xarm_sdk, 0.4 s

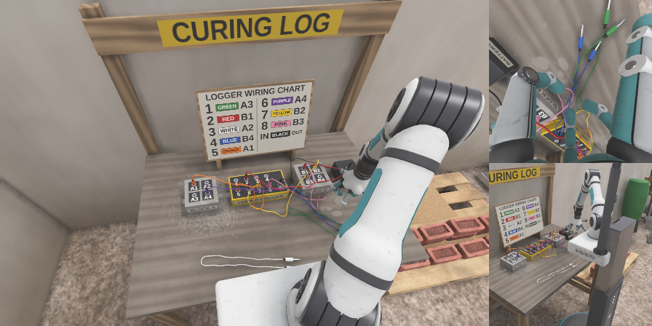R 438 -326 169, -2 2 -100, -8 100 2, 40, tips 0 -28 133, 113 -37 129, 17 23 133, -16 22 133, -120 -36 122. Base. Camera 21 172 976, 63 -12 -77, -18 -98 0
arm.set_servo_cartesian([437.7, -325.5, 168.7, 178.9, -1.2, -175.3])
arm.set_gripper_position(215)
arm.move_thumb(0.0, -28.1, 132.8)
arm.move_index(112.8, -36.7, 129.2)
arm.move_middle(16.6, 22.7, 132.7)
arm.move_ring(-16.2, 22.4, 132.6)
arm.move_little(-119.9, -36.0, 122.4)
base.move(0.0, 0.0, 0.0)

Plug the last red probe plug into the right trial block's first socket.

arm.set_servo_cartesian([403.5, -358.8, 97.2, 179.5, -0.2, -153.1])
arm.set_gripper_position(214)
arm.move_thumb(0.0, -28.5, 132.7)
arm.move_index(112.8, -36.6, 129.4)
arm.move_middle(16.1, 22.3, 132.7)
arm.move_ring(-16.3, 22.5, 132.5)
arm.move_little(-121.3, -44.8, 114.6)
base.move(0.0, -0.1, -0.1)
